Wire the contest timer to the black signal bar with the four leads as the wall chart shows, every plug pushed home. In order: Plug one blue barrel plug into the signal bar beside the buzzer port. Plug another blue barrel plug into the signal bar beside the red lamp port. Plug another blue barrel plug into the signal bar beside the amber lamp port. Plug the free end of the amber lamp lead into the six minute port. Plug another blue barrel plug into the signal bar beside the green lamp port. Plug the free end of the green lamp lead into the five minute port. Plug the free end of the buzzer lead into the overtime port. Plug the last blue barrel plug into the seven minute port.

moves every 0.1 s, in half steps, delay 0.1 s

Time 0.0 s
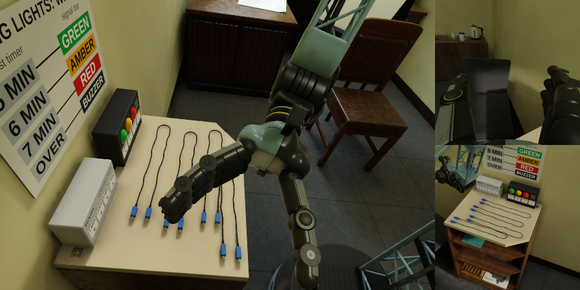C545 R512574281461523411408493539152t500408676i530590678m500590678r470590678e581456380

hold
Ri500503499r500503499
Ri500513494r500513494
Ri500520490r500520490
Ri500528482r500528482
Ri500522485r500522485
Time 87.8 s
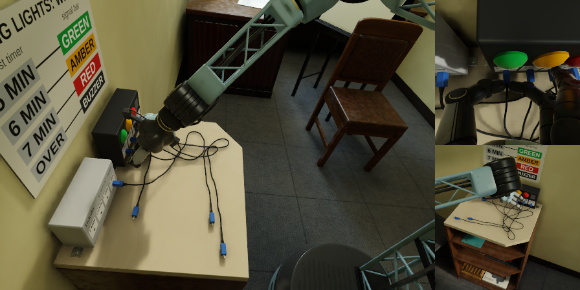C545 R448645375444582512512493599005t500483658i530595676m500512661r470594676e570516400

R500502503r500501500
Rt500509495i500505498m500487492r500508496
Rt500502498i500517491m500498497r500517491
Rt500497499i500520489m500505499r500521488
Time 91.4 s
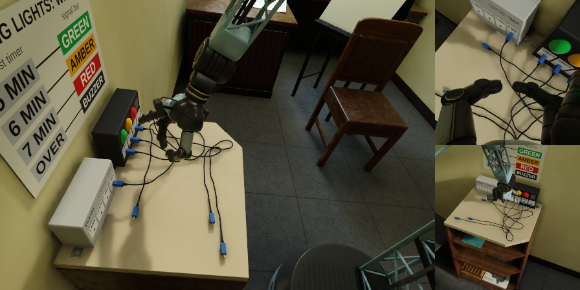C545 R475629362461587470444503583018t500478658i530625657m500519660r470625657e558470363

R532482479498462488500
R532482476500462490500
R532482476500462490500
R530484476500462490500
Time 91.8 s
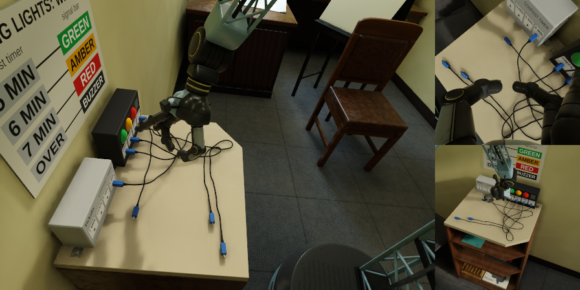C545 R482625358476589461424508565018t500478658i530625657m500519660r470625657e556467356

R527488473500462490500
R518500468501462492500
R511514463502462490500
R501528453502464490500
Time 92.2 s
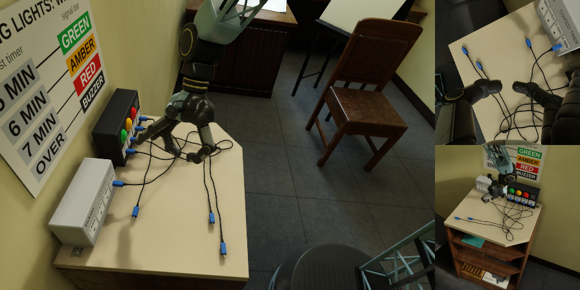C545 R487623352492590458410512542018t500478658i530625657m500519660r470625657e554467351

R494536448504464492500
R493540447504462492500
R494542448505462493500
R492540452505466493500
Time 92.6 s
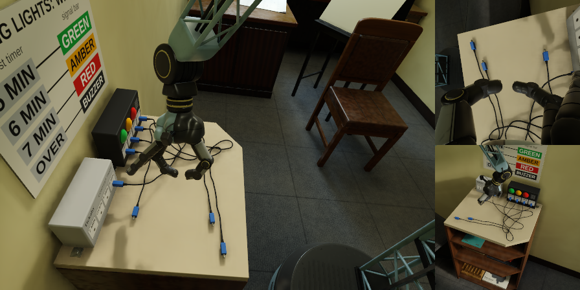C545 R487631341509591460403517517018t500478658i530625657m500519660r470625657e546475343

R493536454503468495500e468542448
R494526464505474496500e476532458
R497518474503484497500e485520469
R498508488502492499500e493510485
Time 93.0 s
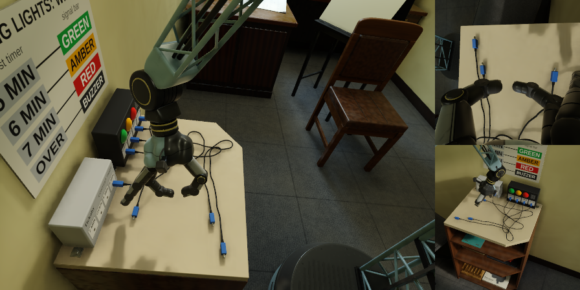C545 R486638333520592466402521497018t500478658i530625657m500519660r470625657e540483333

hold
hold
hold
hold
R497506484
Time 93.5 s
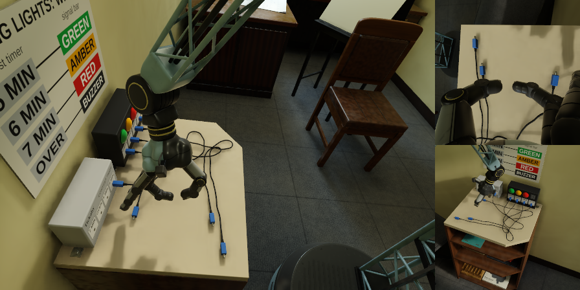C545 R486638332521592467402521495018t500478658i530625657m500519660r470625657e539484331

R492514468
R490526462
R489532468
R495532481
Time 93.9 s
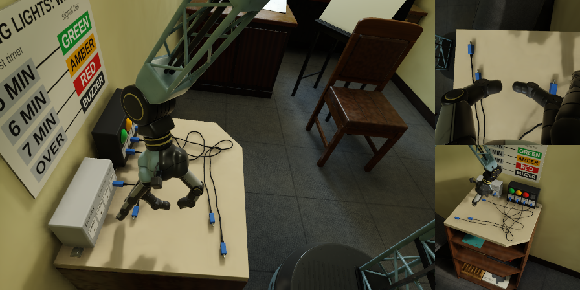C545 R484642326522592467402521495018t500478658i530625657m500519660r470625657e538487329

R501526494
R511514501
R521506501
R536500499
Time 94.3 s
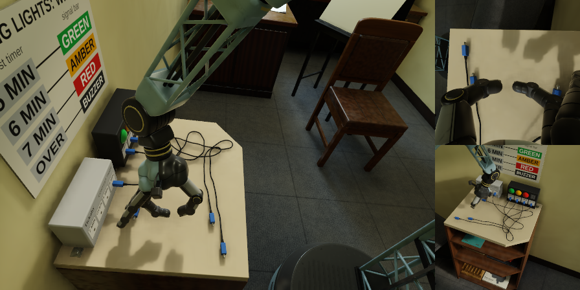C545 R485647324522592467402521495018t500478658i530625657m500519660r470625657e536491328

R550500501
R558498502r500502498
R559498503r500500499
R560500508r500499500
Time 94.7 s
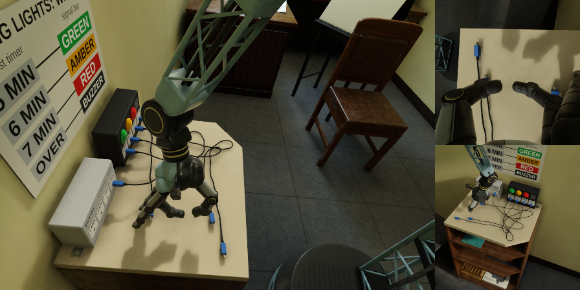C545 R496647325521592467402521495018t500478657i530625657m500519660r470625656e539485330

R560500511r500499501
R560500513e513476513
R558498515e513478513
R548496515e511480514
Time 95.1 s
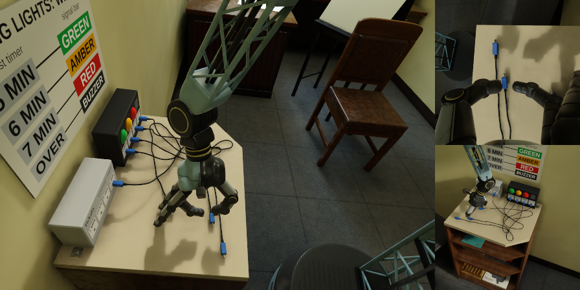C545 R508647327521592467402520495018t500478657i530625657m500519660r470625656e541480334

R539494513e510484512
R512480508500500500500
R489470506497496503500
R469474512493490508500
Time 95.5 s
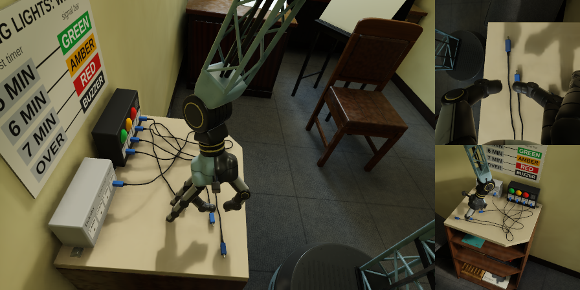C545 R513644329520592467402520495018t500478657i530625657m500519660r470625657e544476336

R456492522487484513500
R444506530483478517500
R440514531480474519500
R438516532478474518500
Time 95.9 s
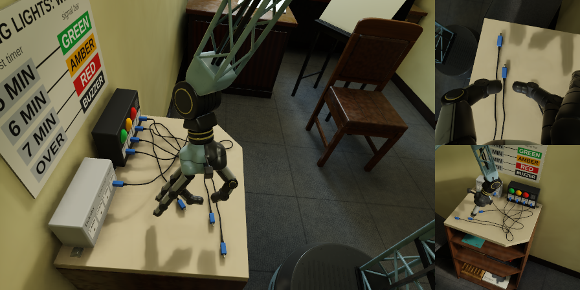C545 R504643334517590460402509480018t500478657i530625657m500519660r470625657e546477344

R438516532478474518500
R438518532477474516500
R441516529477474516500e498578551
R451514525480478514500
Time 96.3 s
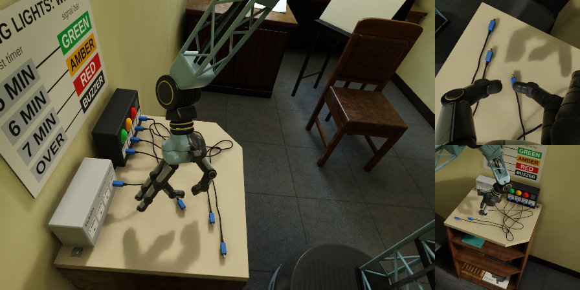C545 R491646340515585449408493461018t500478657i530625657m500519660r470625657e546491358

R464510516485484510500
R481504508
hold
R500500500
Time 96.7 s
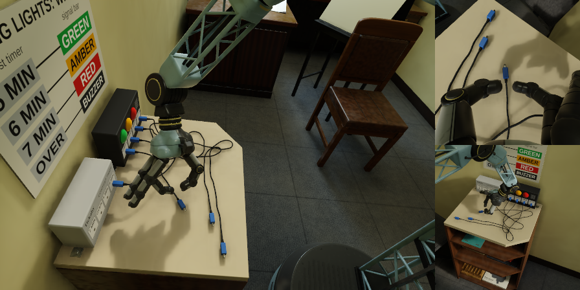C545 R484647343516581444413485453018t500478657i530625657m500519660r470625657e545502364

hold
hold
hold
R502504499
R500510497
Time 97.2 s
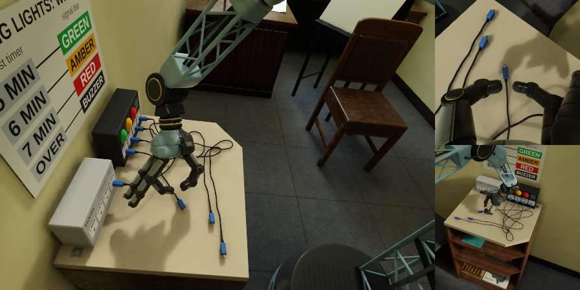C545 R484647343516581444413484453018t500478657i530625657m500519660r470625657e545502364

R500518497499502498500
R501522494499504498500
R503526495500504500500
R504526492498504501500
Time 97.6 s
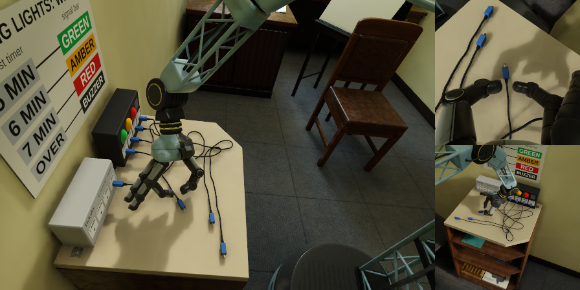C545 R484651342515581443412485455018t500478657i530625657m500519660r470625657e545505364

R505520491
R505512491
R505506491
R504506492t500499502
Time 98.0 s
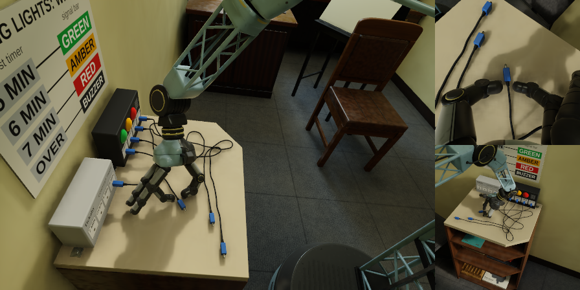C545 R485654341514580442411484456017t500479656i530625657m500519660r470625657e544507365

Rt500498503
Rt500499503m500498500
Rt500502502m500495500
Rt500503502
Rm500495500
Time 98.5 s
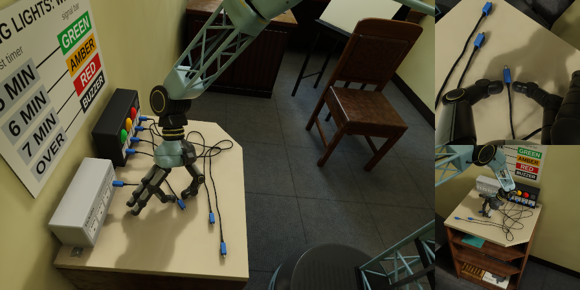C545 R485654340514580442411485456014t500481656i530625657m500518660r470625657e544507365

Rt500502502m500495500
Rt500502502m500495500
Rt500502502m500499500
Rt500499500i500498502m500496497r500499501
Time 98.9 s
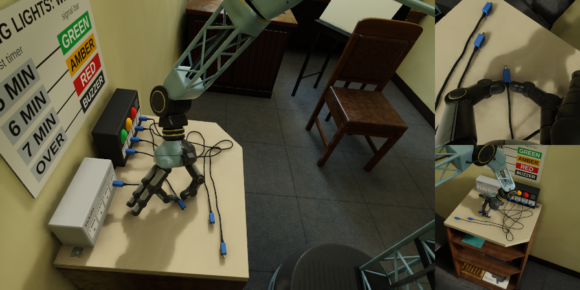C545 R486654340514580442411485456006t500484656i530625657m500513661r470625657e544507365

R499506496t500503498i500493506m500490494r500495504
Rt500505497m500486491r500493506
Ri500492506m500487492r500493506
Rt500506498i500492506m500486492r500492506
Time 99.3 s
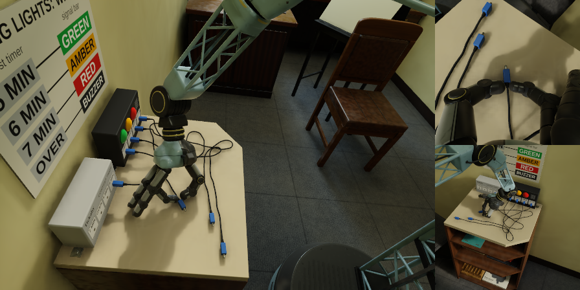C545 R486655340514580442411485456006t500484656i530620661m500513660r470620661e544507365

Ri500492506r500492506
Ri500492505r500492506
R500504497500500500500i500492505r500492505
Ri500492505r500492505
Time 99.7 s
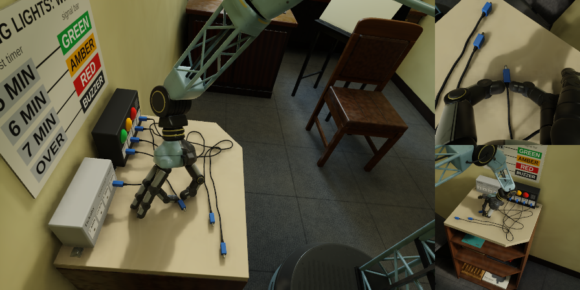C545 R485654340514580442411484456006t500483656i530611668m500513660r470615665e544507365

R502498496t500507497i500492505
R503490497i500492504r500492505
R504476499502504499500r500492505
R502464499502508499500m500488493r500492505
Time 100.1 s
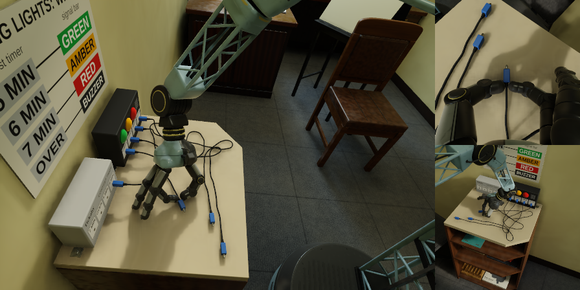C545 R486654340514581442411484457005t500483657i530601674m500512660r470610669e545506365

R497458497502516499500t500506497i500496502m500492495r500492504
R492462496503524500500t500503498i500496502m500495497
R488464494504532499500t500504498r500495502
R487466493504536499500t500505497i500499500m500493496r500495502
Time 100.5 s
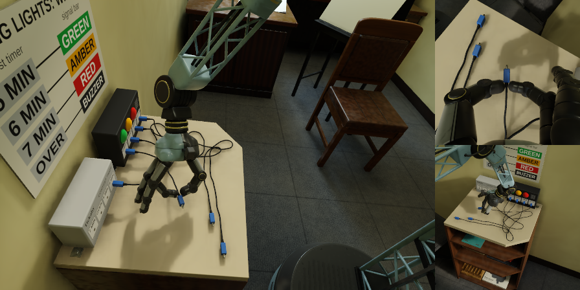C545 R485646339507581443407485466005t500483658i530596676m500512660r470600674e547497365

R485468494504538499500t500506497m500492496
R485468494506540501500m500490495e515448493
R484468493506540501500t500507496m500489494e514448489
R484470490504538499500t500508495m500488493
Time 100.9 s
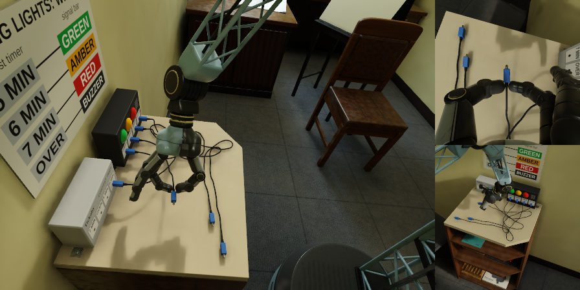C545 R481639338493583445401486493005t500483657i530594676m500512660r470595676e551486365

R484478493502538499500
R483484495502538499500t500509495m500487493
R485492497500538500500
R485502494500538500500
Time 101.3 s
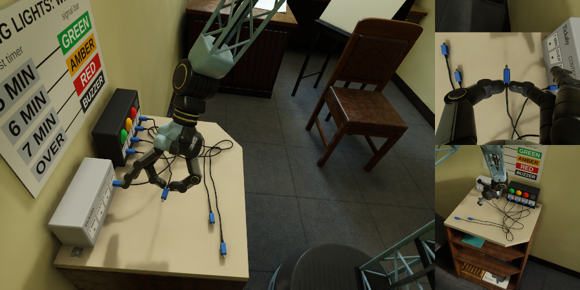C545 R478635337479585451403488520005t500483657i530595676m500512660r470595676e553478363

R486508496498538501500
R486506496497540500500
R485506497497540500500
R483508495498538501500
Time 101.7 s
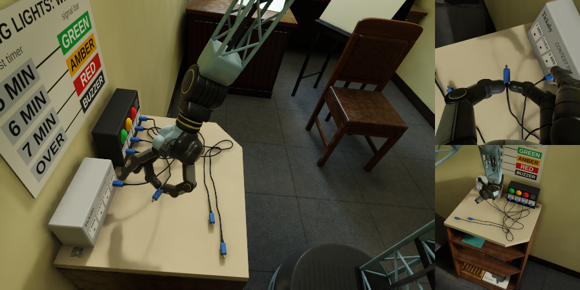C545 R474635336467585458412489547005t500484657i530595676m500512661r470595676e556477367

R483508495497538503500
R486508496497538503500
R486508496498538501500
R488508494498536501500e555586610
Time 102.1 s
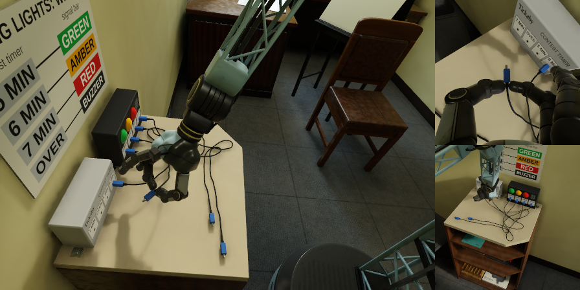C545 R471637335456584468429490570005t500484657i530595676m500512661r470595676e561482378

R485506494497536503500e557602605
R483506495497536503500e548610587
R483506495498538504500e537602565
R481506495498540504500e521594542
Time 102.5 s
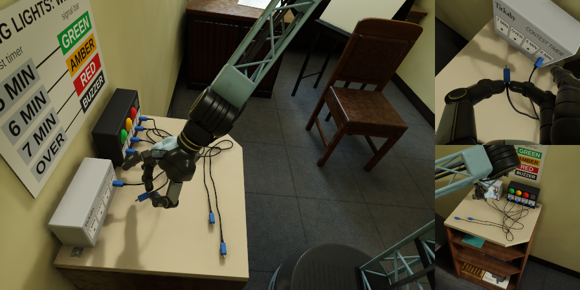C545 R468638335450584478447491584005t500484657i530595676m500512661r470595676e571500397

R482508494498540504500e509586524
R482508494498538504500
R482510491498538504500
R482508491498540504500
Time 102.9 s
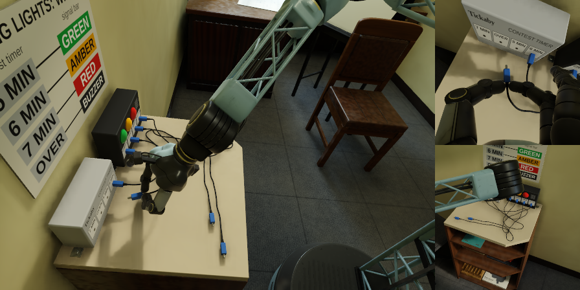C545 R464640334444583493476492597005t500484657i530595676m500512661r470595676e573516403

R481512492500536503500
R477514493501530502500
R471518496501520502500
R469520497501510502500
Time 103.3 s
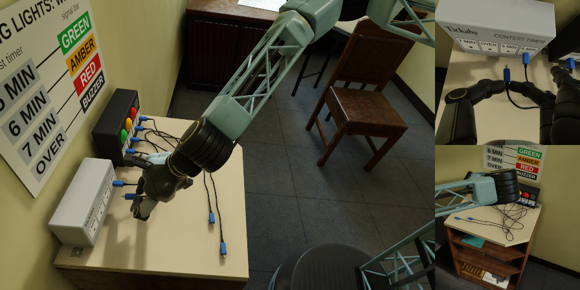C545 R460642334443582507502493600005t500484657i530595676m500512661r470595676e569526400

R474518500t500507496i500499500m500488493e486524486
R482512500t500504498i500499501m500492496r500499501
R490506500m500493496
hold
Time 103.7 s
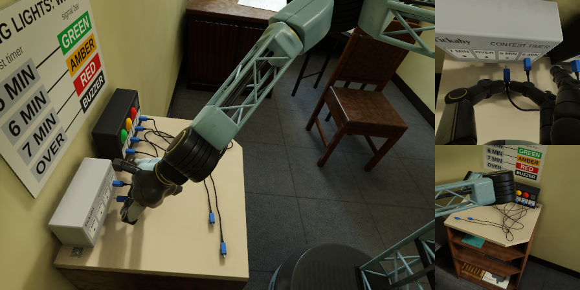C545 R454645333443582510506492599005t500484657i530594676m500512661r470595676e565530396

hold
hold
hold
R497500500498504501500i500501499m500492496r500501499
R493500501498506501500t500505497
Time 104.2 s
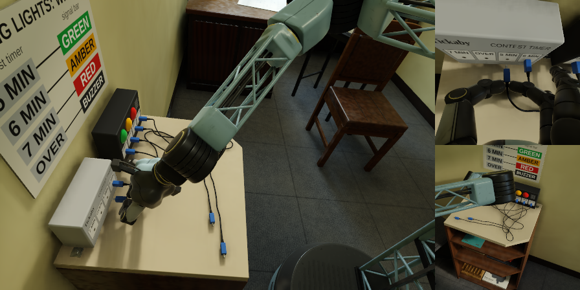C545 R454646333443581510506492599005t500484657i530594677m500512661r470594677e565530396

R489500499500506500500m500491495
R487500500500506500500
R489500499
R489500499
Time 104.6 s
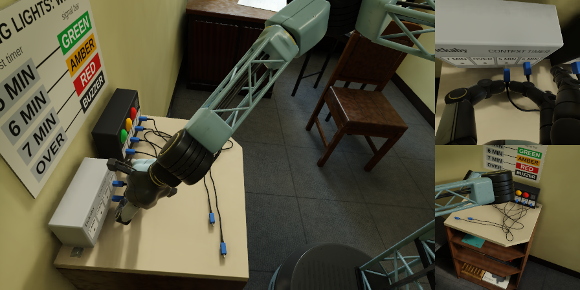C545 R451646334443581512511493599005t500484657i530595676m500512661r470595676e564531395

R487498500
R486500501
R483500501t500506496m500490494
R480500501t500507496m500488493
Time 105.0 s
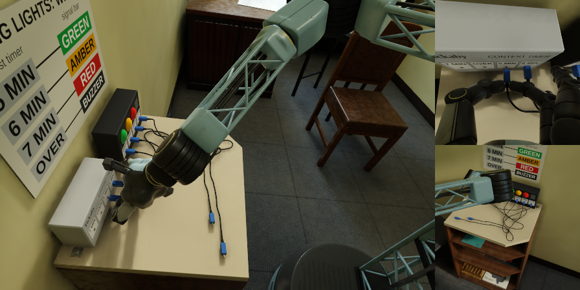C545 R449646334443581512511493599005t500484657i530595676m500513661r470595676e563532393

R480500501t500508496m500486493
R480500501501500502500t500509495m500484492
Rt500510495m500483491
Rm500481489
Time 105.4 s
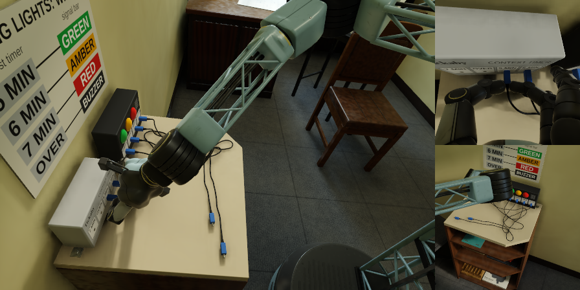C545 R447646333443581513511492599006t500484657i530595676m500513660r470595676e561532392

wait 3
R493500501
R496500501
R497502500
R500502500t500508496m500486492
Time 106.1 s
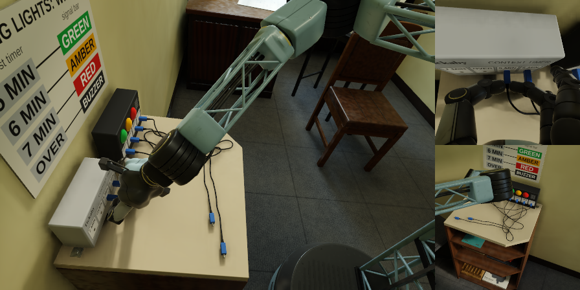C545 R447646334442581513511492599005t500484657i530595676m500513660r470595676e562532392

Rt500503499m500495498e500506500
Rt500499500m500501500
hold
Rt500499500
